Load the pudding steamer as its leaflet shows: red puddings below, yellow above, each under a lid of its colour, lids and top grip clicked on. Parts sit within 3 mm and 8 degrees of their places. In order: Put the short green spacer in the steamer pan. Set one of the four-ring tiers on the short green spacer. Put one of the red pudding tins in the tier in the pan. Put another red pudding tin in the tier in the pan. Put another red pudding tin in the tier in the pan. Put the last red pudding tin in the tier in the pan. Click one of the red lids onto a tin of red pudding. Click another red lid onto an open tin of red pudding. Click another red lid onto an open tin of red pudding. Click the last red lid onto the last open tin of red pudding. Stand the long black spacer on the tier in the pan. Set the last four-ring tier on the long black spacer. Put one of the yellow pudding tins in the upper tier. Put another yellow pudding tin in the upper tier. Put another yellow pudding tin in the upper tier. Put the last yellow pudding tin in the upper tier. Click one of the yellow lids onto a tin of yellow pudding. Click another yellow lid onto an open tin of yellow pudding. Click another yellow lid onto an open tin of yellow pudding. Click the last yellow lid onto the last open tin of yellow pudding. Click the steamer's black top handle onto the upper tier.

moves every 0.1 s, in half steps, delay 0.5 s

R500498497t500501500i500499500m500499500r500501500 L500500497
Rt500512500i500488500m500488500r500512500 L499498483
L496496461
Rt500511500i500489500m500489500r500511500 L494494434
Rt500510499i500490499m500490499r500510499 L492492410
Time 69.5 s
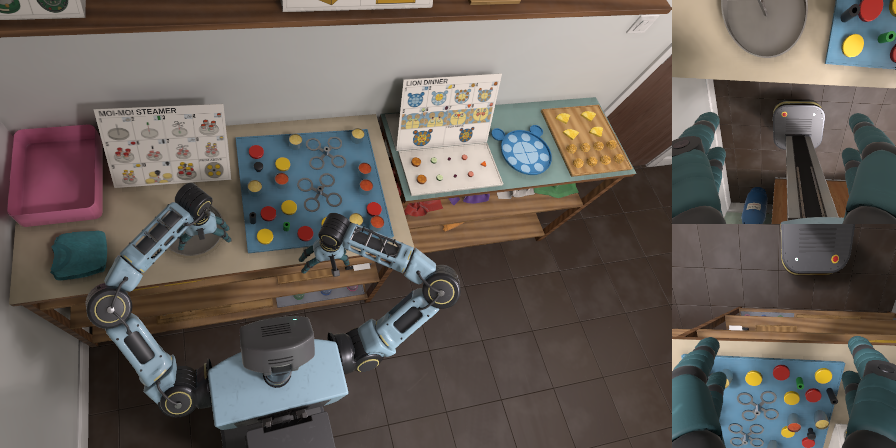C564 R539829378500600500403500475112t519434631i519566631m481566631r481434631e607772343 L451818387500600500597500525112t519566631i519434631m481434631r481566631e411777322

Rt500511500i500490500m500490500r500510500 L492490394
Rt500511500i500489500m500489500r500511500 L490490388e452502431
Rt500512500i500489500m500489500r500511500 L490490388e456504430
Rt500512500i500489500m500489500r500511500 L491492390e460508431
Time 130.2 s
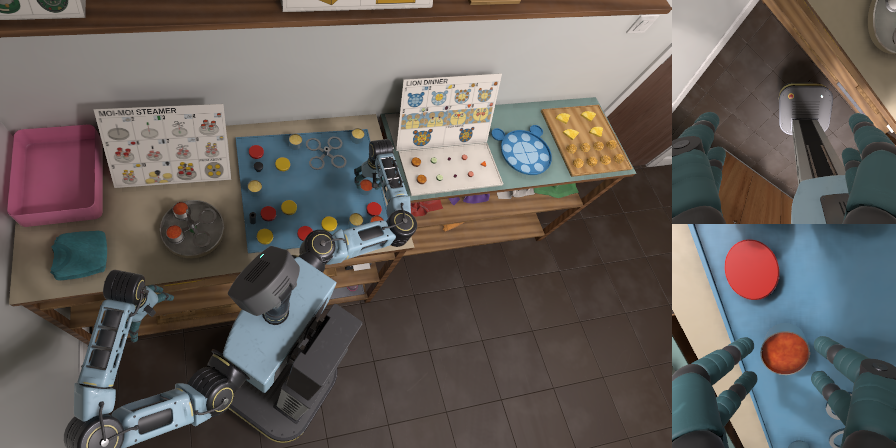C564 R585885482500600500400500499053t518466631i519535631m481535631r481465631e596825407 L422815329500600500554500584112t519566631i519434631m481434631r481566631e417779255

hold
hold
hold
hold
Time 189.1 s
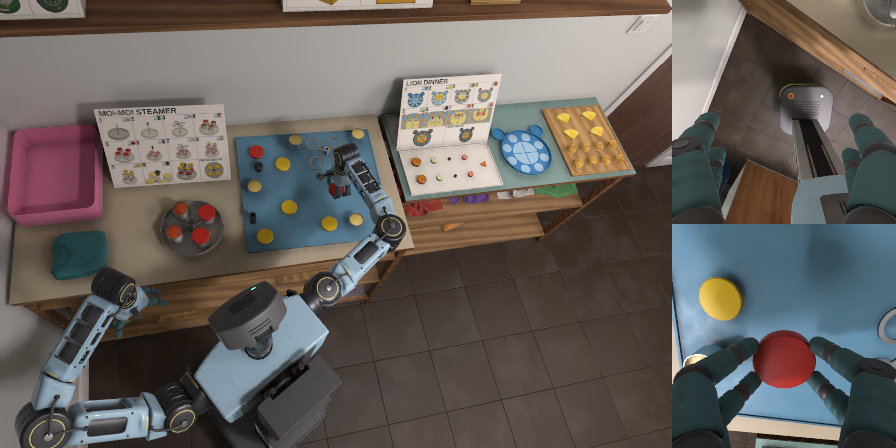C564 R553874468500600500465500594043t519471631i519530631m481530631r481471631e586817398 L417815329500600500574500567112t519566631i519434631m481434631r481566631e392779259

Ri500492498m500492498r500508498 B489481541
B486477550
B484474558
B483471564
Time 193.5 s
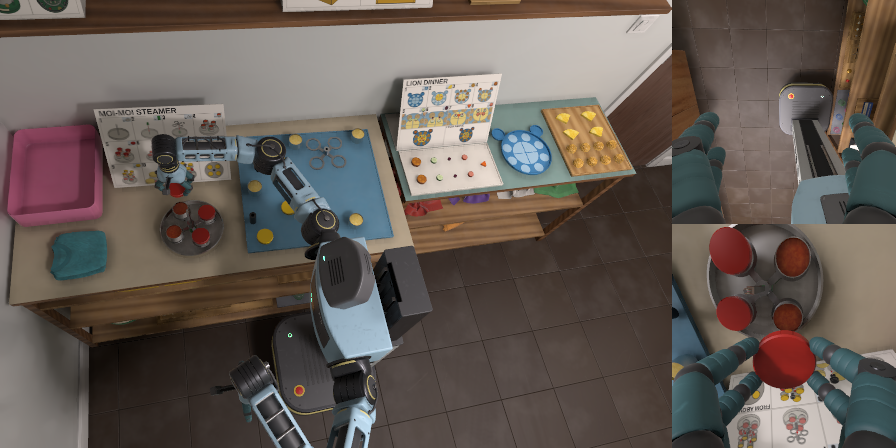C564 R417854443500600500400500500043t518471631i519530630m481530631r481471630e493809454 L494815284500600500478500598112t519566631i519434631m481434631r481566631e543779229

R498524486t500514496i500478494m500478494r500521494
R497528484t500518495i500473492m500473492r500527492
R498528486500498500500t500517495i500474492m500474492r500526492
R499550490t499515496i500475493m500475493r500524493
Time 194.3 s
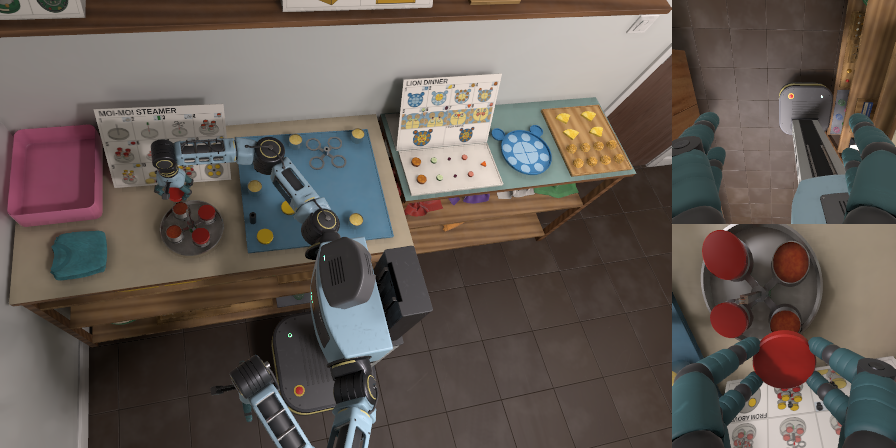C564 R416858441500600500400500499041t519472630i519529631m481529631r481472630e492809453 L494815284500600500478500598112t519566631i519434631m481434631r481566631e543779229

R504548499
R503526497i500480495
R503510497
Rt500512497
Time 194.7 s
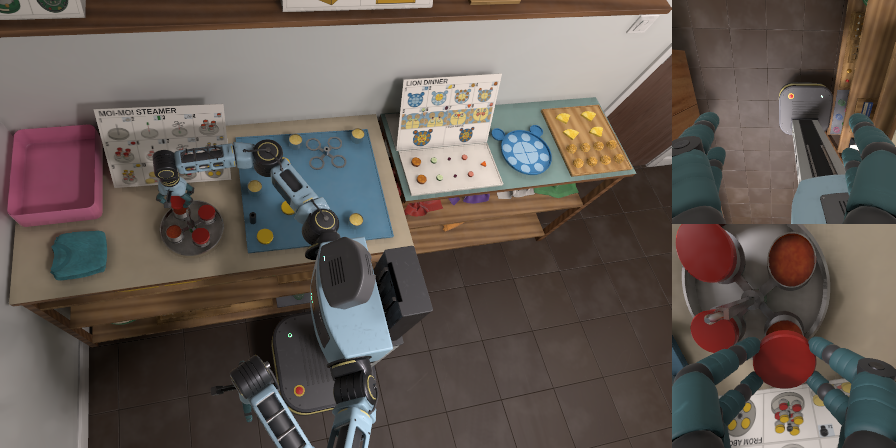C564 R416872441501600500400501499041t519472630i519529631m481529631r481472630e492813453 L494815284500600500478500598112t519566631i519434631m481434631r481566631e543779229

hold
hold
R502500499
R502504499
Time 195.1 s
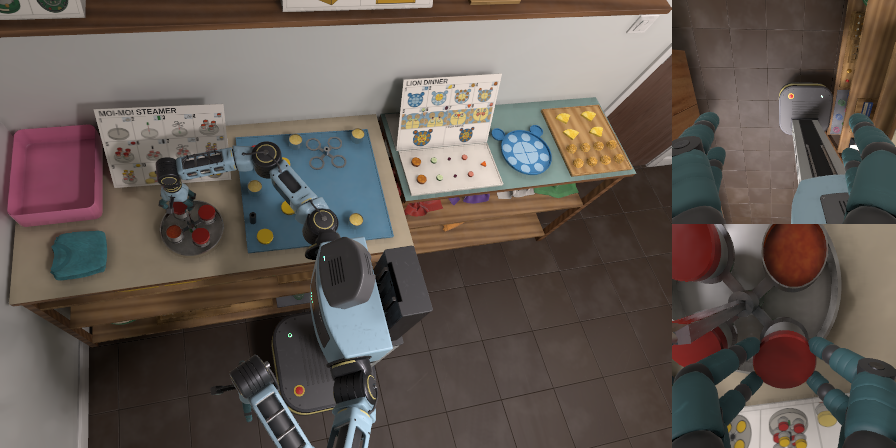C564 R416879441500600500400500499041t519472630i519529631m481529631r481472630e491815453 L494815284500600500478500598112t519566631i519434631m481434631r481566631e543779229

R502508499
R502512499
R503514497
R504514499
R504514499
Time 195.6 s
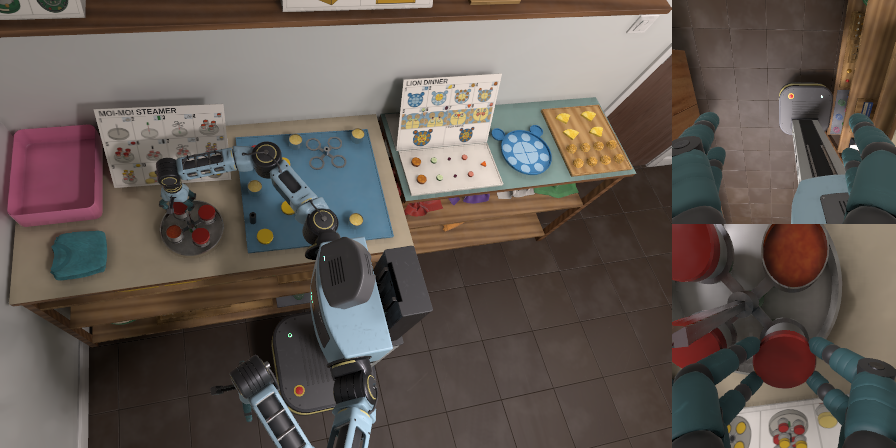C564 R416879441500600500400500499041t519472630i519529631m481529631r481472630e491815453 L494815284500600500478500598112t519566631i519434631m481434631r481566631e543779229

R503512500
R502510499
hold
hold
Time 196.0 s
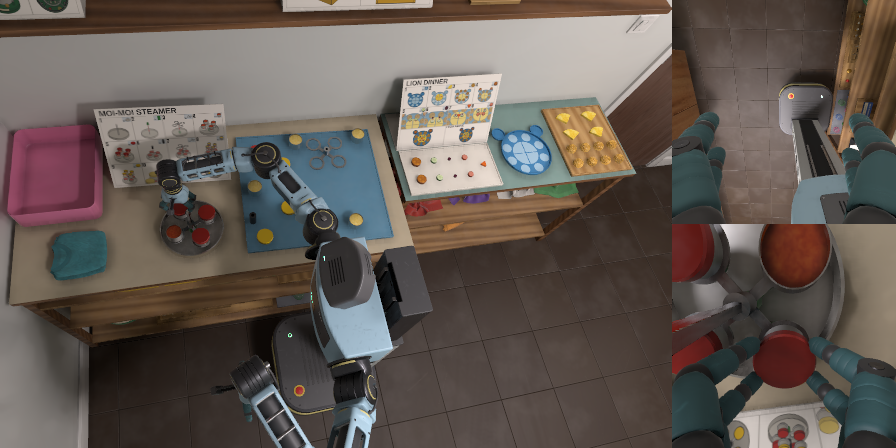C564 R416882441500600500400500499041t519472630i519529631m481529631r481472630e491816453 L494815284500600500478500598112t519566631i519434631m481434631r481566631e543779229

R502512499
R503518500
R503524500
R503526500i501479494m501479494r501520494
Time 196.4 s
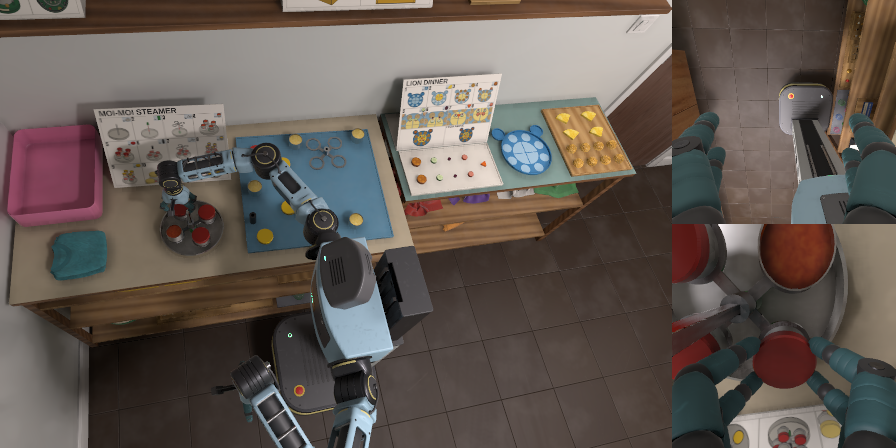C564 R416883441500600500400500499041t519472630i519529631m481529631r481472630e491816453 L494815284500600500478500598112t519566631i519434631m481434631r481566631e543779229

hold
Rt499512498i500478494m500477494
R503514500
R503504500t499513497i500477494m500476493r500521494
R503500500
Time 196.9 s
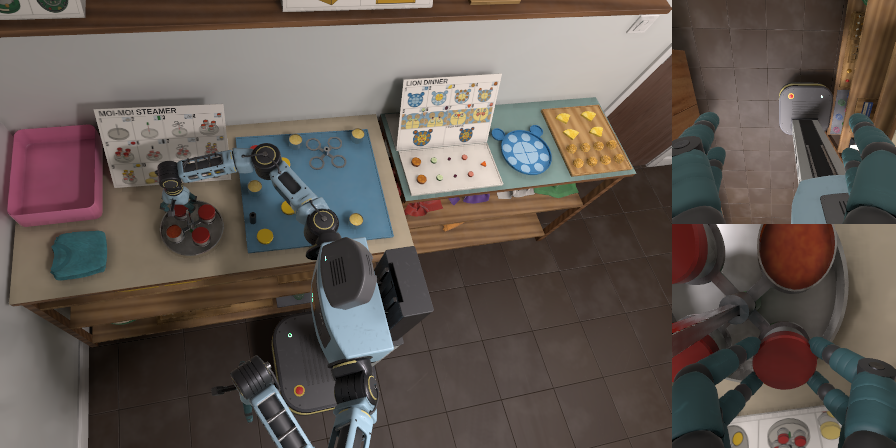C564 R416883441500600500400500499041t519473630i519530631m481529631r481472630e491816453 L495815284500600500478500598112t519566631i519434631m481434631r481566631e543779229

R504496499
R504494499
R504494499
R502494499
hold
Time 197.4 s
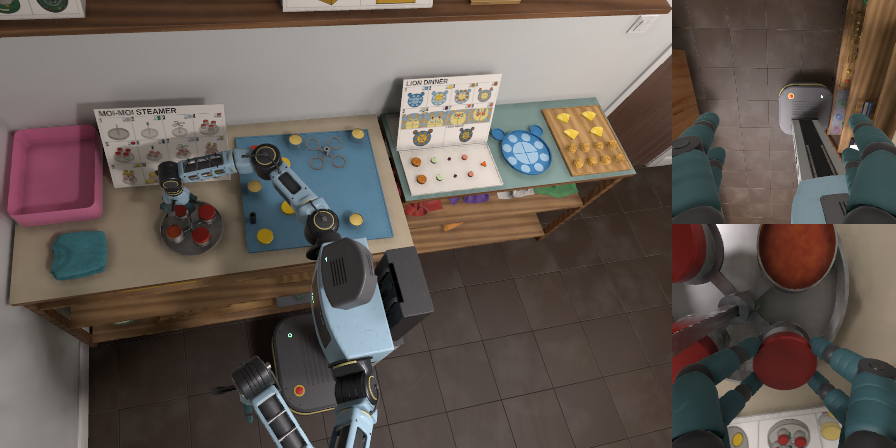C564 R416883441500600500400500499041t519473630i519530630m481530631r481472630e491816453 L494815284500600500478500598112t519566631i519434631m481434631r481566631e543779229

R502496499t499513497i500478494m500478493r500520494
hold
hold
hold
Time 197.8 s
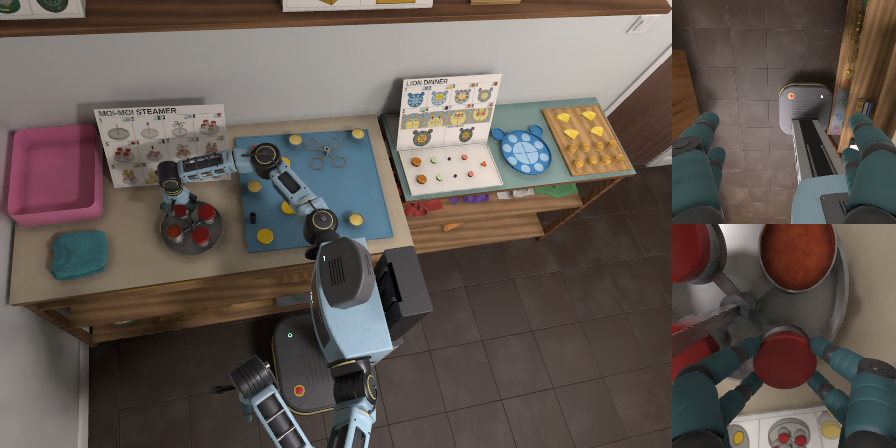C564 R417883441500600500400500499041t519473630i519530631m481529631r481472630e491816453 L494815284500600500478500598112t519566631i519434631m481434631r481566631e543779229

Rt500510498i500483496m500483496r500516496
Rt500503499i500494499m500494499r500505499
Rt500499500i500501500m500501500r500499500
Rt500497500i500503500m500503500r500497500
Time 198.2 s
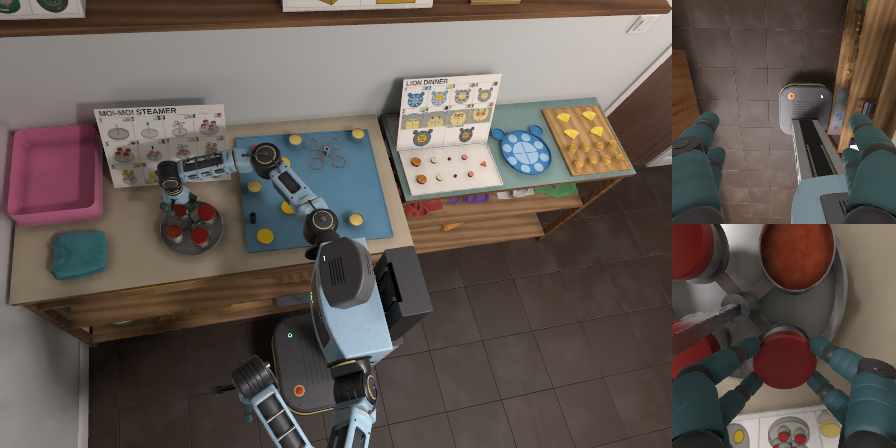C564 R416882441500600500400500499041t519472630i519530631m481529631r481472630e491816453 L494815284500600500478500598112t519566631i519434631m481434631r481566631e543779229

Rt500495500i500505500m500505500r500496500
Rt499492500i500507500m500507500r500493500
Rt499493500r500493500
Rt499496501i500503500m500503500r500495501
R503494500r500498501
R507468505
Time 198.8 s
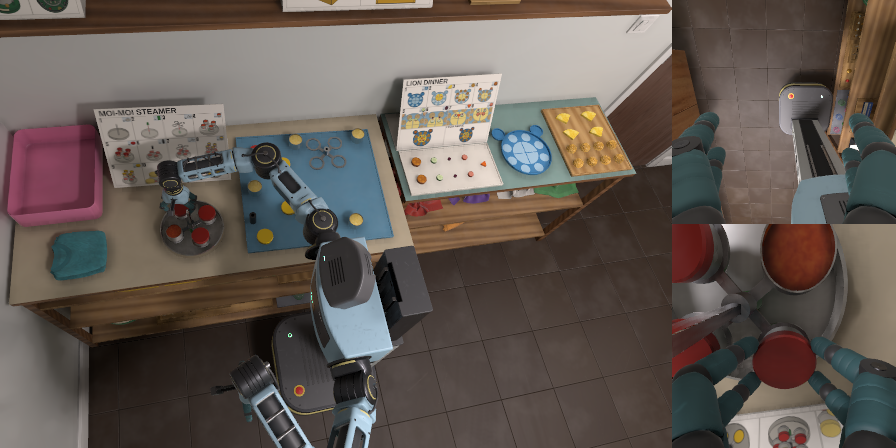C564 R417882441500600500400500499047t519469630i519532631m481532631r481469630e491816453 L494815284500600500478500598112t519566631i519434631m481434631r481566631e543779229

R516438516500502500500
R537418544500508500500
R562414573500516500500
R580418598500520500500
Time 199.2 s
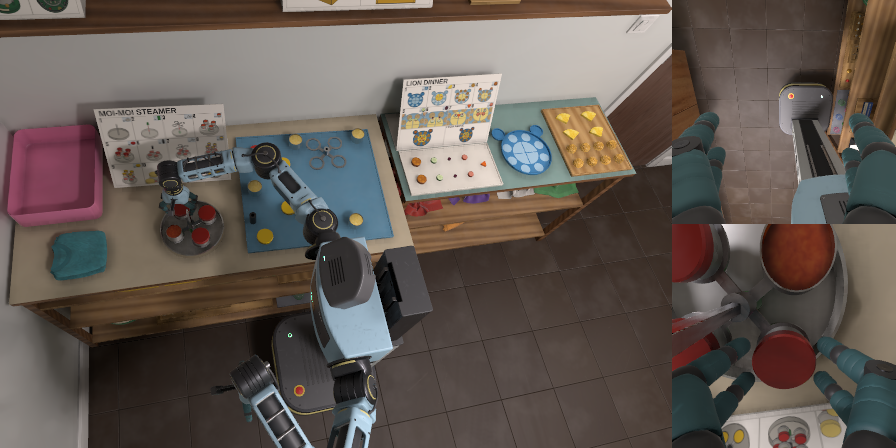C564 R417882441500600500400500499059t518462631i519537631m481537631r481463631e491816453 L494815284500600500478500598112t519566631i519434631m481434631r481566631e543779229

R587424607500522500500
R590430610502522499500
R591430611500522497500
R591430611500522497500
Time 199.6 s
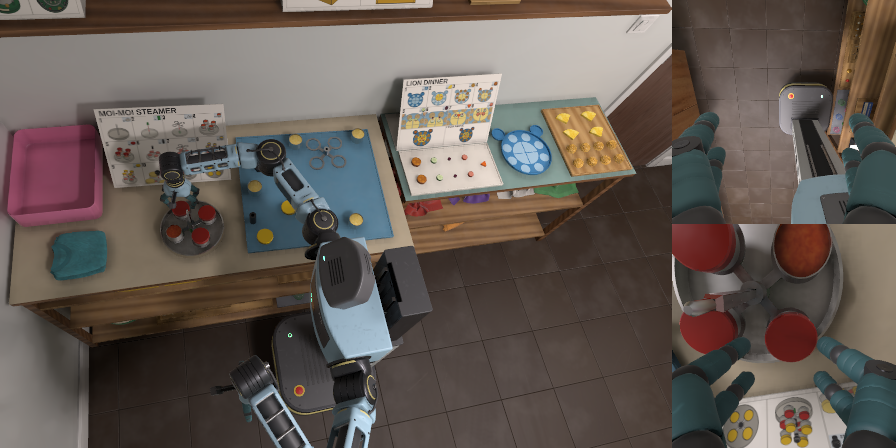C564 R421871447500600500400500503058t518463631i519537631m481537631r481463631e498814458 L494815284500600500478500598112t519566631i519434631m481434631r481566631e543779229

R591430611500524497500
R591432611502524499500
R591432609503524497500
R588438604503522497500
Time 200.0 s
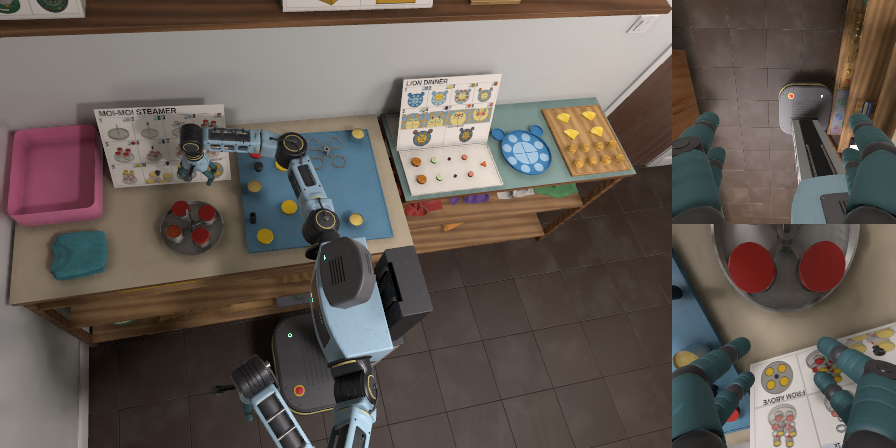C564 R436858466499600500401499515058t518463631i519537631m481537631r481463631e512815465 L494815285500600500478500598112t519566631i519434631m481434631r481566631e543779229

R582444598500520497500e518490503 Le500498500
R577472595500518497500e524484503 Le500498500
R577512595502520499500
R572560586503518497500
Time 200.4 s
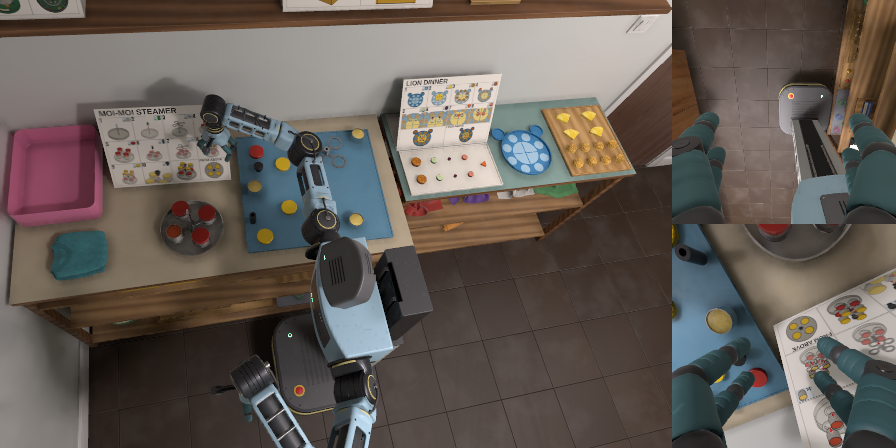C564 R451846485498600499404499529058t518463631i519537631m481537631r481463631e522816467 L494815285500600500478500598112t519566631i519434631m481434631r481566631e543779229

R558602569504514499500
R543632550502510499500
R534646540503508500500
R530638532501508502500
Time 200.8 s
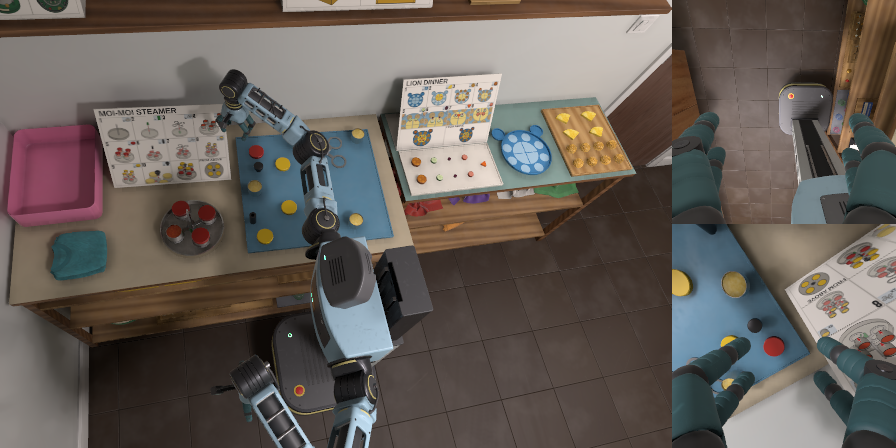C564 R464841502499600499408500540058t518463631i519537631m481537631r481463631e526814468 L494815284500600500478500598112t519566631i519434631m481434631r481566631e543779229

R528618526501506502500
R521584519
R513546510
hold
